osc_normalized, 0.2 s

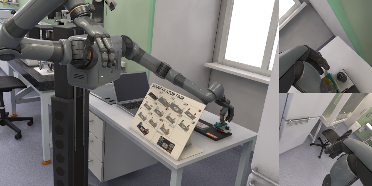R 339 -451 529, 0 1 -100, 98 -19 0, 96, tips 17 -13 122, 29 106 123, 6 107 125, -18 107 121. L 695 375 95, 0 0 -100, -52 -86 0, 38, tips 20 -20 123, 26 -75 125, 6 -75 125, -13 -40 66. Base. Camera 823 -1218 715, -37 87 -31, 91 41 7

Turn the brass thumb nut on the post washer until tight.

[0.005, 0.003, 0.002, 0.000, 0.000, 0.000, -1.00, 0.000, 0.000, 0.000, 0.000, 0.000, 0.000, 0.000, 0.000, 0.000, 0.000, 0.000, 0.000, -0.067, 0.128, -0.002, 0.000, 0.000, 0.000, 0.15, -0.007, 0.005, 0.000, 0.000, 0.000, 0.000, 0.000, 0.000, 0.000, 0.000, 0.000, 0.000, 0.000, 0.000, 0.000]
